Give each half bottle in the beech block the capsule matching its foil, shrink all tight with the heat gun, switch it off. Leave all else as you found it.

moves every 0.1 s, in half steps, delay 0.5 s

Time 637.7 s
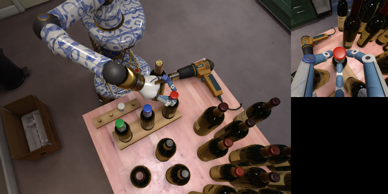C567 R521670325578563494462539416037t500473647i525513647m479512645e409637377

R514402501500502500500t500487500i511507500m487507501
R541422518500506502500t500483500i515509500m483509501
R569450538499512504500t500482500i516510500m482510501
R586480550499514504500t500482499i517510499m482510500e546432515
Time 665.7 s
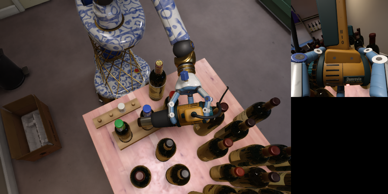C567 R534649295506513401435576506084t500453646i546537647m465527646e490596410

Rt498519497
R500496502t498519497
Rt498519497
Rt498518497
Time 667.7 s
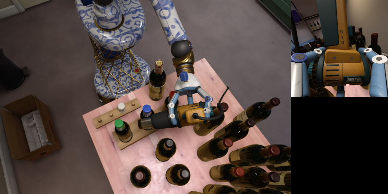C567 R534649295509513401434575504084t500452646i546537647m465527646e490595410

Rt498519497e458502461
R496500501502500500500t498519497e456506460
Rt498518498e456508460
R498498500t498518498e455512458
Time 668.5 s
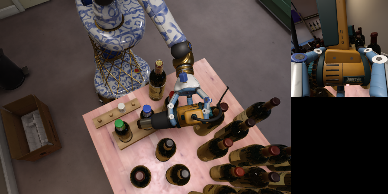C567 R534649295508513401434575505085t500452646i546537647m465527646e480596401

R497496503t498518498e456530460
R497488512501496502500t498518498e467508484
R498478526502492507500t498518497
R494460550505486514500t498519497m547476475
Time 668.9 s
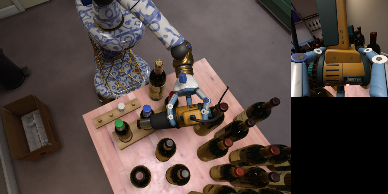C567 R534649295508513401434575504084t500452646i546537647m465527646e471599392

R489446569508480518500t498519497
R484436581509472521500t498518498
R478438581513468524500t498518498
R469446575515464524500t498518497
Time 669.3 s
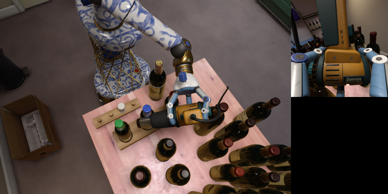C567 R534648296510514401433574504085t500452646i546537647m465527646e463604385

R465454566515464522500t498519497
R467468551514468520500t498519497
R472474536511472515500t498519497
R474474529507476512500t498519497
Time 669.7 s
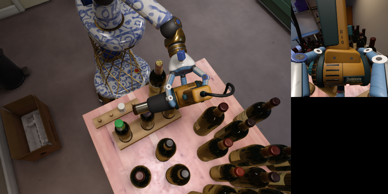C567 R532638311524521405424564495085t500452646i546537647m465527646e455590399

R473484524508482510500t498519498m547475475
R477492519506486508500t498519497m547475474
R477490511502490507500t498519497
R480486507502490507500t498519497m547475475
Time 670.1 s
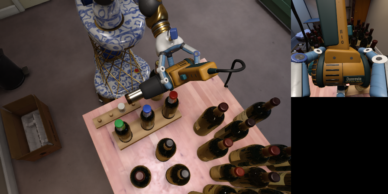C567 R527632324542536416417552481085t500452646i546537647m465527646e449577426

R483488510502490507500t498519498
R485492509503488505500t498519497
R484494508503488505500t498519497
R472496512503482511500t498519497e447508489
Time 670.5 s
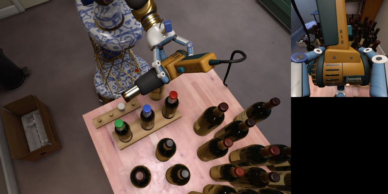C567 R522632329549544425416546472085t500452646i546536647m465527646e448574439

R454496518506472518500t498519497e423514485
R439500522507464522500t498519497e414520481
R435502521506462524500t498519497
R435506521504460526500t498519497
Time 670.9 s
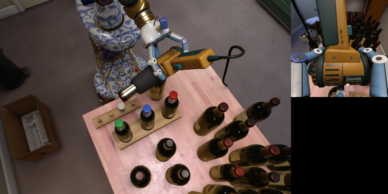C567 R520631331553548430416544467085t500452646i546536647m465527646e443575439

R432508518503460528500t498519497
R428512515501460527500t498519497m548475474
R431514512499460529500t498519497
R430516509497462528500t498519497
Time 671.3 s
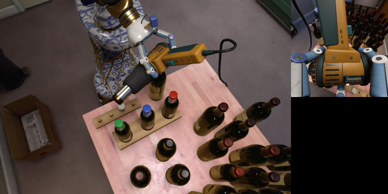C567 R510632336559558445420535451085t500452646i546536647m465527646e429577436

R431520505495462528500t498519497
R430524501493462529500t498519498
R428528499491462529500t498519497m548475473
R427530496489462528500t498519497
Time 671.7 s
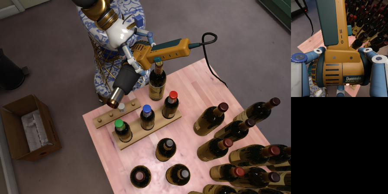C567 R496634340560571464432521429085t500452646i546536647m465527646e416583432

R426532492487462528500t498520497
R425536488487464528500t498520497m548474473
R425538486485464529500t498520497
R425540486483464529500t498520497e473524491
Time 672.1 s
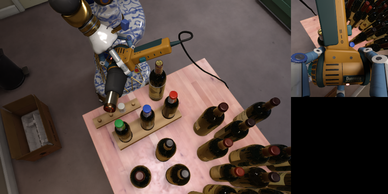C567 R481639341552582477452506412085t500451646i546536647m465527646e409587427

R426540484483464527500t498520497e471526493
R425542479483464527500t498520497
R428542476483464527500t498520497
R431542472483464527500t498520497m547475474
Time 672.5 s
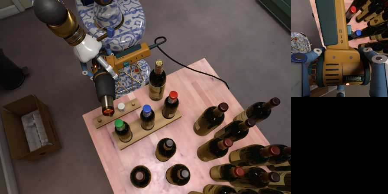C567 R462648338539590482482489402085t500451646i546535647m465526646e404592423

R432542467483464527500t498520497
R434542459484462525500t498520497m547475473
R435542453484462525500t498520497m548474473e476538473
R437544447485462525500t498520497i459483491e477542468
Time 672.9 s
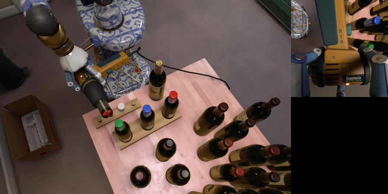C567 R448656334527594480508477403084t500451646i547535647m465526646e399596421

R438546441487460526500t498520497m547475474e482542463
R443546440488460524500t498520497
R445544441490462524500t498520497
R454534452491470520500t498520497
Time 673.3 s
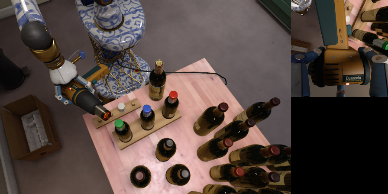C567 R433666326515595474538470413084t500451646i547535647m465526646e395601418

R469520468494480515500t498520497m546475474
R483508484498488510500t498520497
Rt498521497
Rt498521497m546476475
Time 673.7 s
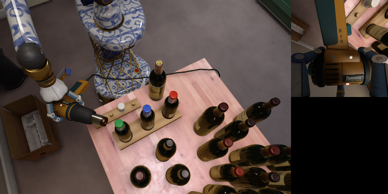C567 R419676313507595469566473430085t500451646i547535647m465526647e391611410

Rt498521497
R500494502t498520497
Rt498520497
Rt498520497m546475474
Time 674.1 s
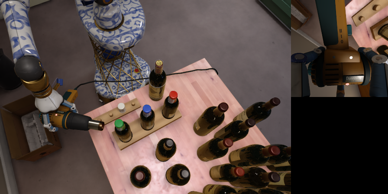C567 R413681306501594466577477440085t500451646i546535647m465526647e391616404

Rt498521497
Rt498521497
Rt498521497m546475475
Rt498521497
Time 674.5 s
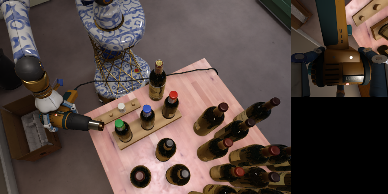C567 R413681306501594466576477440085t500451646i546535647m465526647e391616404

Rt498521497
R500494502500498498500t498521497
Rt498521497
Rt498521497m546475474
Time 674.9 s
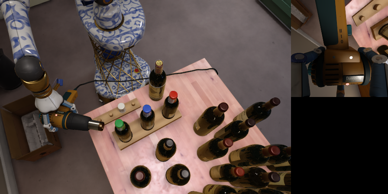C567 R413681306501594466576477440085t500451646i546535647m465526647e391616404

Rt498521497
R501494504t498521497
Rt498521497m546475475
Rt498521497
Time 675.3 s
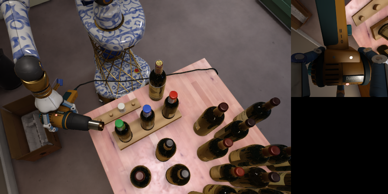C567 R413681306502594466576476440085t500451646i546535647m465526647e391616405

Rt498521497
Rt498521497m546475474
R499494504t498521497
Rt498521497
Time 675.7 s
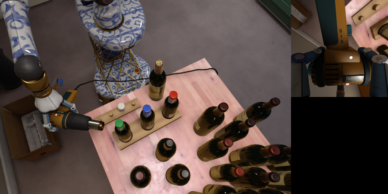C567 R413681307502594466576477440085t500451646i547535647m465526647e391616405

Rt498521497
Rt498521497
Rt498521497
R501496504t498521497
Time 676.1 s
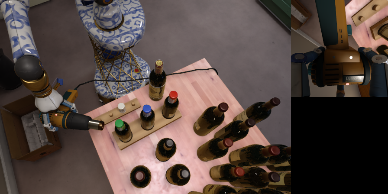C567 R413681307502594466576477440085t500451646i547535647m465526647e391615405

Rt498521497
R500494502t498521497
Rt498521497
Rt498521497
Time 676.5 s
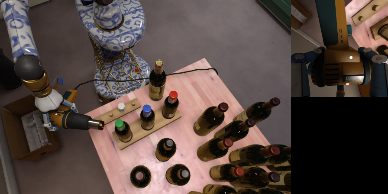C567 R413681307502594466576477440085t500451646i547535647m465526647e391615405

Rt498521497
R500496498500496500500t498521497
R500496490500494500500t498521497
R501496480498490500500t498521497m546475475
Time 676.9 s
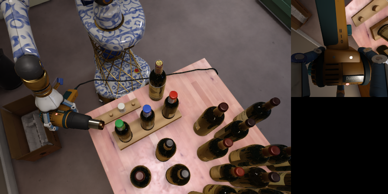C567 R413681307502594466576477440085t500451646i547535647m465526647e391615405

R503498470498486500500t498521497
R503498472498486500500t498521497
R501498480498490501500t498521497
Rt498521497
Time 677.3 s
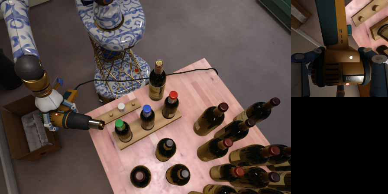C567 R413681307502594466577476440085t500451646i547535647m465526647e391615405

R500494500500496500500t498521497
Rt498521497
Rt498521497
R499494504t498521497
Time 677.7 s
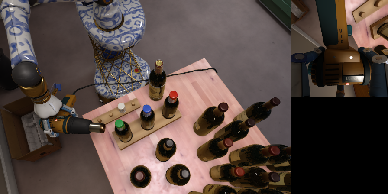C567 R414681300505593464581475447085t500451646i546536647m465526647e392620400

Rt498521497
R499494504t498521497
Rt498521497e494510500
Rt498521497
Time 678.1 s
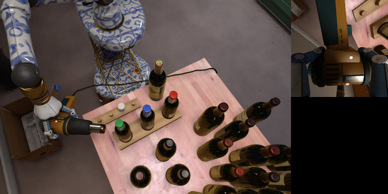C567 R414681300506593464581475447085t500451646i546536647m465526647e392620400

R499496504t498521497
Rt498521497
Rt498521497
Rt498521497
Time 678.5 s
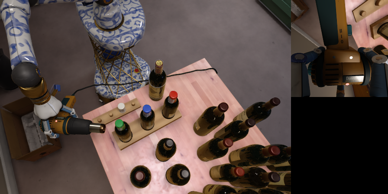C567 R414681300506593464581475447085t500451646i546536647m465526647e391620400

Rt498521497
Rt498521497
R501494511501500502500t498521497
R506490524501506502500t498521497
R514484545503516503500t498521497
R521478565503524503500t498521497
R526476579505530505500t498521497i459483491m546474474
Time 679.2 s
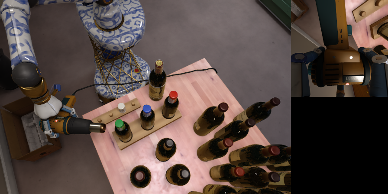C567 R414681300506593464581475447085t500451646i546536647m465526647e391621400

R526476585507534506500t498521497m547474473
R527478583505534503500t498521497m547473472
R525478580505532503500t498521497
R521482563506526501500t498521497m546473473e525462533
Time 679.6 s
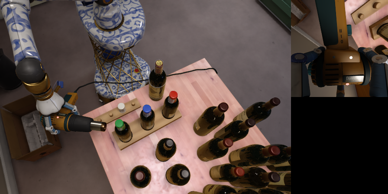C567 R415681305502594465578476442084t500451646i547535647m465526647e391616404

R515486541504518501500t498521497i458484491e516478520
R512490526504512499500t498521497e511486513
R513492522502510499500t498521497e512488509
R514494520500510498500t498521497e510488509
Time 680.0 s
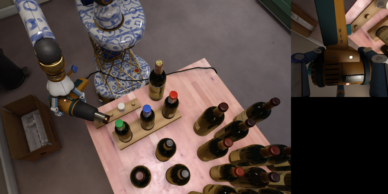C567 R421678322489594468562481424084t500451646i547535647m466526647e397601415

R514494518500510498500t498521497e510488509
R511496513501506496500t498521497e507492506
Rt498521497i458485491
R500496502t498521497
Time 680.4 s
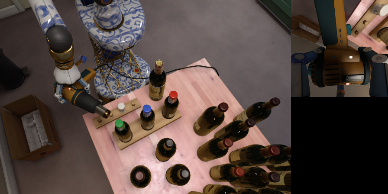C567 R424676333483595472551484415084t500451646i547534647m466526647e402594420

Rt498521497
Rt498521497
Rt498521497
R502494500t498521497
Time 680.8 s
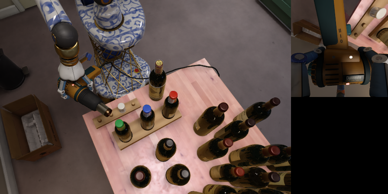C567 R427676336481595473545484412084t500451646i547534647m466526647e405592421

Rt498521497
Rt498521497
R502496500t498521497m546472473
Rt498521497
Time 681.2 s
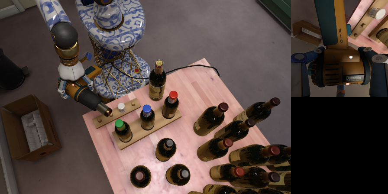C567 R426676336482595474545484412084t500451646i547534647m466526647e404592422

Rt498521497
Rt498521497m545473474
R503494503t498521497
R513492507t498521497m546472473
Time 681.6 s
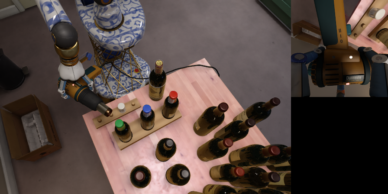C567 R427676336482595474545484412084t500451646i547534647m466526647e405592421

R530488514500496498500t498521497
R552484521502492500500t498521497
R567482529502490500500t498521496e528484503
R573482530502490500500t498521496e528484503
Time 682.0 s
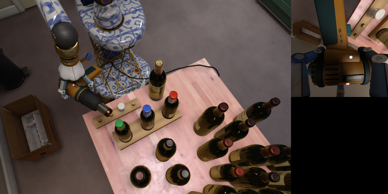C567 R427676336482595474545484412084t500451646i547534647m466526647e405592421

R565484529502492500500t498521497e525486500
R549486520502494500500t498521497e517492498
R526490511500496498500t498521497
R506494500500496498500t498521497m545472473
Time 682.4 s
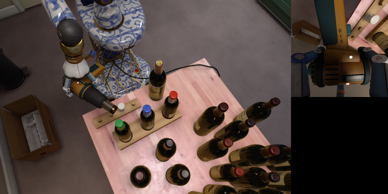C567 R435675339482595474549485414084t500451646i547534647m466526647e409589422

R498496493500496498500t498521497
R494496490500496498500t498521497m545472474
R491496487500494498500t498521497
R488496481500492498500t498521497
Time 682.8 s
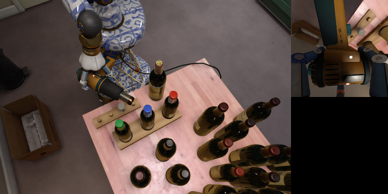C567 R446673344481595474553487416084t500451646i547534647m466526647e413586422

R484496473500488498500t498521497m545472473
R481496462500484498500t498521497
R478498455500480500500t498521497m545472474
R481498452498480500500t498521497
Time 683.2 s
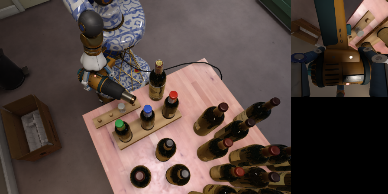C567 R446673343482595473556487418084t500451646i547534647m466526647e413587422

R483498451499480498500t498521497
R484496449500480498500t498521497
R487496453500480500500t498521497i459485491e482534467
R491496463498484500500t498521497
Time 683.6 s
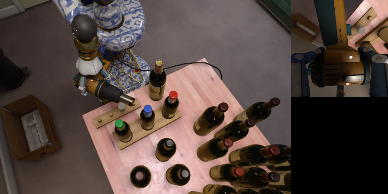C567 R443673337485595472563488423084t500451646i547534647m466525647e409590418

R494496474499490498500t498521497
R499496487500494500500t498521497
R501496496500498500500t498521497m545473474
R500494500t498521497
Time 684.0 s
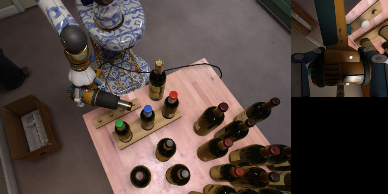C567 R440673326490595470574487434084t500451646i547534647m465525647e405597412

Rt498521497
Rt498521497
R500494500t498521497
R498494500502498500500t498521497
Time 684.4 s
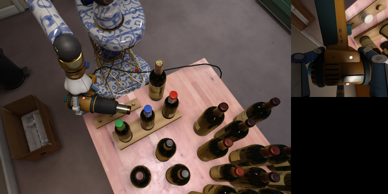C567 R438673320492595469579487441084t500451646i547535647m465525647e403601407

Rt498521497
R500496500t498521497
Rt498521497
Rt498521497
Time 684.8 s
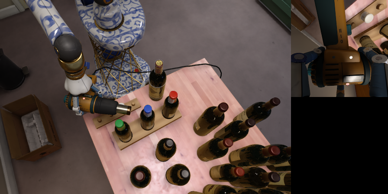C567 R438673320492595469579487440084t500451646i547535647m465525647e403601407

R500494500t498521497
Rt498521497
Rt499522497
R500496500t499522497
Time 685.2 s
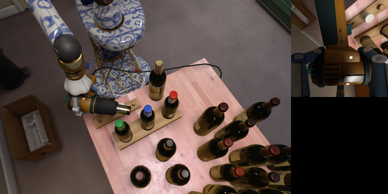C567 R438673319492595469580488441084t500451646i547535647m465525647e403601407

Rt498521497
R500494500t498521497
R500494500t498522497
Rt499522497
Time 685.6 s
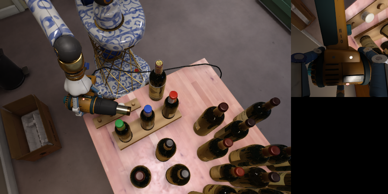C567 R438673319492595469580488441084t500451646i547535647m465525647e403601407

Rt499522497
Rt498522497
Rt498522497
R501494504t498522497
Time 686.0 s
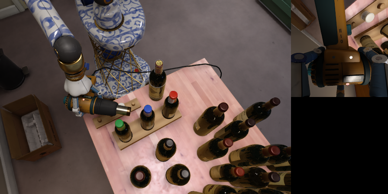C567 R438673319492595469580488441084t500451646i547535647m465525647e403602406

R505494512t498522497
R514494526500502498500t499522497
R527492542t499522497
R537492557500504498500t499522497e509474531
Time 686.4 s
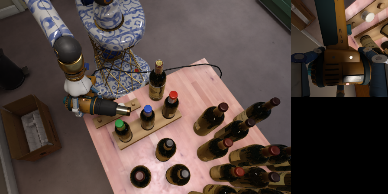C567 R438673318492595469580488441084t500451646i547535647m465525647e403602406

R552490566501506496500t499522497m545472474e515472531
R562492567503506497500t499522497e524468527
R571492563502506499500t499522497e533470516
R573494555502506499500t499522497e537474507
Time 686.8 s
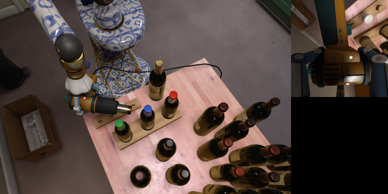C567 R440673322492595469579487440084t500451646i547535647m465525647e404599409

R569496544504506499500t499522497e537480499
R558496531504506499500t499522497e533486492
R541496518t499522497e522494493
R524494512t499522497e511498497
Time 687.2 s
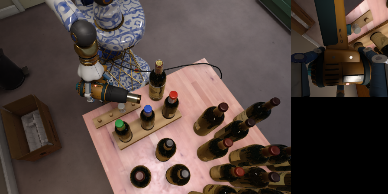C567 R451673335491595469576487437084t500451646i547535647m465525647e409592415

R509494504t499522497e500500498
R502496499501500496500t499522497e497502497
Rt499522497i459486491e497504497
R498496500t499522497
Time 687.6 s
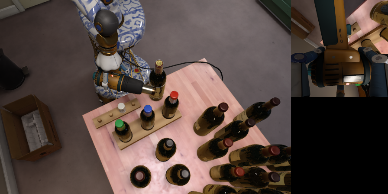C567 R464673343488595471574489433084t500451646i547534647m465525647e416588415

R498494500t499522497
Rt499522497
R500496498t499522497
Rt499522497
